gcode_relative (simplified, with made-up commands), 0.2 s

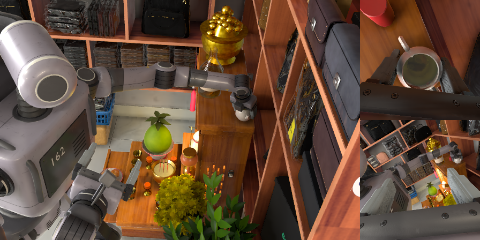R 358 -113 1265, -13 99 -7, 96 11 -26, 94. L 525 671 860, 10 42 -90, 96 -26 -1, 69. Camera 681 -650 1913, -24 72 -65, 94 35 4

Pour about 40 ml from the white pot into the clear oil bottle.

T2 G91 G1 X0.0 Y0.0 Z0.0 A0.0 B0.0 C0.0 S64.5
